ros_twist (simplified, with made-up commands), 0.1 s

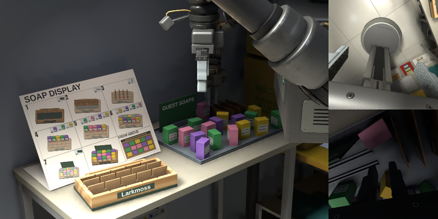R 315 -696 93, 0 0 -100, -81 -58 0, 20. L 312 50 428, 0 0 -100, 0 -100 0, 110. Base. Camera 259 1253 821, 11 -92 -36, -99 -11 -2

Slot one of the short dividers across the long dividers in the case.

right_twist: {linear: {x: -0.077, y: -0.219, z: -0.037}, angular: {x: -0.02, y: 0.02, z: 0.37}}
right_gripper: {position: 0.020}
left_twist: {linear: {x: 0.000, y: 0.000, z: 0.000}, angular: {x: 0.00, y: 0.00, z: 0.00}}
left_gripper: {position: 0.110}
cmd_vel: {linear: {x: 0.000, y: 0.000}, angular: {z: 0.00}}
